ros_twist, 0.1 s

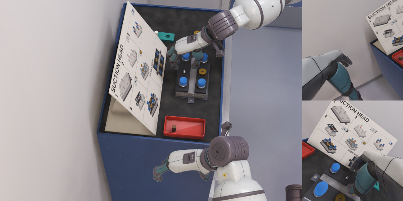R 692 -384 1042, 3 -1 -100, 100 -4 3, 46, tips 21 25 153, 34 91 154, 9 92 154. L 683 124 1140, 0 0 -100, -100 0 0, 119, tips 22 14 152, 30 -130 154, 6 -130 154. Base. Camera 709 729 2489, 6 -54 -84, -100 -8 -2

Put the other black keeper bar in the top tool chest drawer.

right_twist: {linear: {x: 0.002, y: 0.007, z: -0.066}, angular: {x: 0.00, y: 0.00, z: 0.00}}
right_gripper: {position: 0.046}
right_thumb: {thumb_x: 0.000, thumb_y: 0.000, thumb_z: 0.000}
right_index: {index_x: 0.000, index_y: 0.000, index_z: 0.000}
right_middle: {middle_x: 0.000, middle_y: 0.000, middle_z: 0.000}
left_twist: {linear: {x: 0.000, y: 0.000, z: 0.000}, angular: {x: 0.00, y: 0.00, z: 0.00}}
left_gripper: {position: 0.119}
left_thumb: {thumb_x: 0.000, thumb_y: 0.000, thumb_z: 0.000}
left_index: {index_x: 0.000, index_y: 0.000, index_z: 0.000}
left_middle: {middle_x: 0.000, middle_y: 0.000, middle_z: 0.000}
cmd_vel: {linear: {x: 0.000, y: 0.000}, angular: {z: 0.00}}
